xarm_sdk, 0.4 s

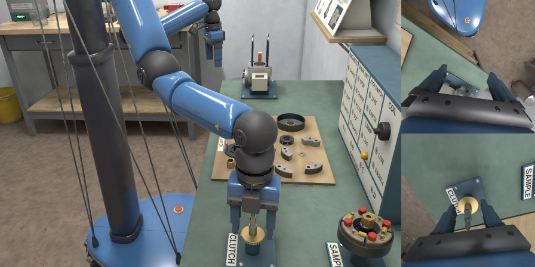R 436 -571 73, 0 0 -100, 99 -12 0, 57. L 259 284 154, 0 0 -100, -44 90 0, 94. Base. Camera 438 -1113 593, -15 86 -48, 99 15 -5
right.set_servo_cartesian([436.0, -571.1, 72.8, -179.9, 0.0, 83.4])
right.set_gripper_position(519)
left.set_servo_cartesian([258.7, 283.9, 154.2, 179.8, 0.1, -153.8])
left.set_gripper_position(850)
base.move(0.0, 0.0, 0.0)

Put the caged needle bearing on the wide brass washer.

right.set_servo_cartesian([434.4, -559.7, 140.9, -180.0, 0.0, 83.1])
left.set_servo_cartesian([258.7, 284.1, 153.9, 179.9, 0.1, -153.8])
base.move(0.2, 0.2, 0.0)
